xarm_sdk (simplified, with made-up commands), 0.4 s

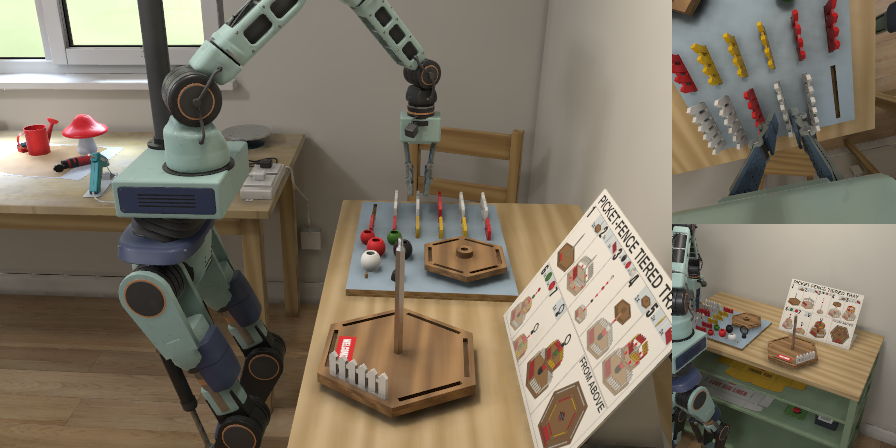R 498 253 88, 0 1 -100, -100 2 0, 24. Base. Camera 446 -1336 701, -9 91 -41, 100 9 -2
arm.set_servo_cartesian([497.8, 253.1, 87.9, -179.8, 0.5, -91.0])
arm.set_gripper_position(149)
base.move(0.0, 0.0, 0.0)

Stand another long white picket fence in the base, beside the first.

arm.set_servo_cartesian([497.5, 251.8, 53.9, -179.7, 0.5, -91.0])
base.move(-0.2, 0.1, 0.0)
